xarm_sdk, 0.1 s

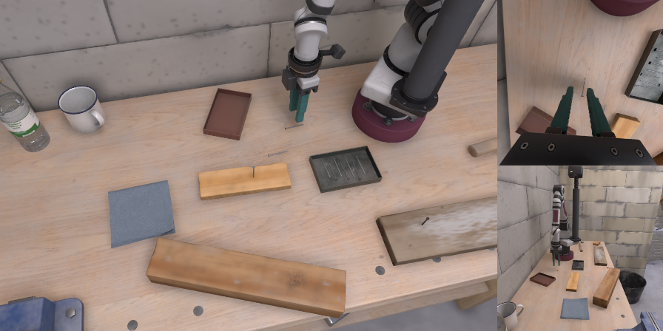R 181 148 926, 0 0 -100, -80 60 0, 26. Camera -50 730 1629, 29 -46 -84, -84 -54 1
arm.set_servo_cartesian([181.0, 147.9, 925.8, 179.9, -0.2, -126.8])
arm.set_gripper_position(276)

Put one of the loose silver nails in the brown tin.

arm.set_servo_cartesian([179.2, 155.9, 904.5, 179.8, 0.2, -128.4])
